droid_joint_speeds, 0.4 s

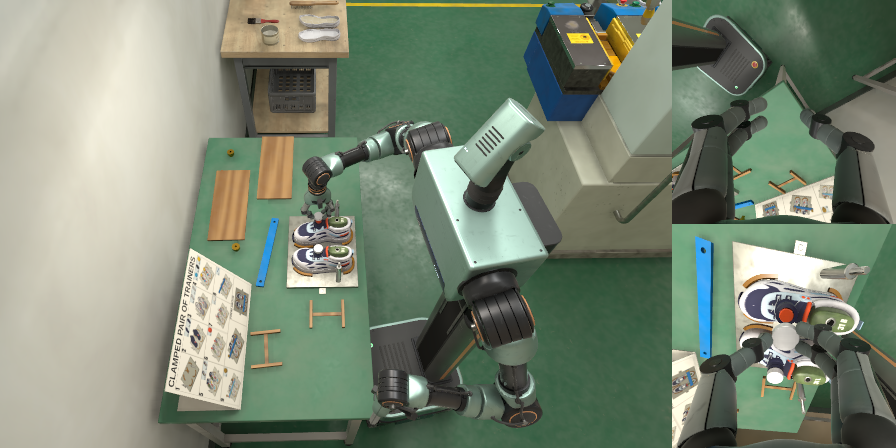R joints -16 47 121 45 -96 -160, 342 -372 1035, 0 0 -100, -100 -4 0, 24, tips 0 -21 146, 12 20 146, -12 20 146. L joints -23 22 134 22 -109 -121, 284 283 1032, 0 0 -100, 74 68 0, 36, tips 0 27 146, 12 -26 147, -12 -26 146. Torso joints 928. Base. Camera 479 488 2323, -12 -53 -84, -98 20 2

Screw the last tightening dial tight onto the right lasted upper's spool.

[-0.05, 0.16, -0.04, 0.12, 0.13, 0.03, 0.93, 0.000, 0.000, 0.000, 0.000, 0.000, 0.000, 0.000, 0.000, 0.000, 0.00, 0.01, 0.00, 0.01, 0.01, 0.01, 0.71, 0.000, 0.000, 0.000, 0.000, 0.000, 0.000, 0.000, 0.000, 0.000, 0.000, 0.000, 0.000, 0.000]
